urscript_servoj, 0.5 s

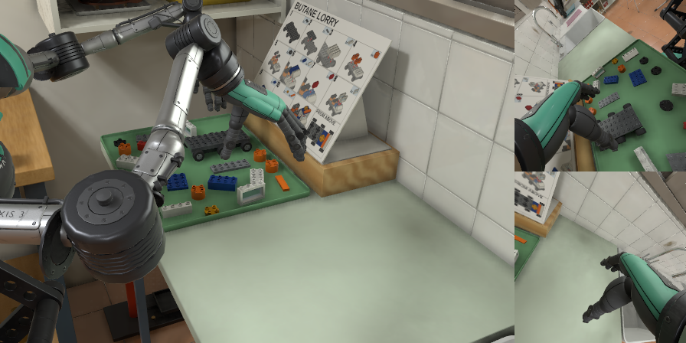R joints 94 20 -69 97 -125 98 -113, 530 9 248, 0 0 -100, 100 0 0, 96, tips 15 -12 123, 21 106 124, 4 106 125, -13 107 122, -28 104 102. L joints 57 68 -28 66 104 -101 -76, 467 483 156, -2 1 -100, -30 95 1, 96, tips 15 12 123, 21 -106 124, 4 -106 125, -13 -107 122, -28 -104 102. Torso joints 266. Base. Camera 391 -802 674, 14 86 -49, 99 -16 1
servoj([1.6460, 0.3574, -1.2071, 1.6848, -2.1854, 1.7118, -1.9768]) # right
rq_move(0) # right
set_thumb([0.015, -0.012, 0.123]) # right
set_index([0.021, 0.106, 0.124]) # right
set_middle([0.004, 0.106, 0.125]) # right
set_ring([-0.013, 0.107, 0.122]) # right
set_little([-0.028, 0.104, 0.102]) # right
servoj([0.9921, 1.1904, -0.4846, 1.1550, 1.8095, -1.7707, -1.3292]) # left
rq_move(0) # left
set_thumb([0.015, 0.012, 0.123]) # left
set_index([0.021, -0.106, 0.124]) # left
set_middle([0.004, -0.106, 0.125]) # left
set_ring([-0.013, -0.107, 0.122]) # left
set_little([-0.028, -0.104, 0.102]) # left
set_torso([0.266])
set_base([0.000, 0.000, 0.0000])

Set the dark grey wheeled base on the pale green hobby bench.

servoj([1.0225, 1.1925, -0.5312, 1.1250, 1.8226, -1.7681, -1.3808]) # left
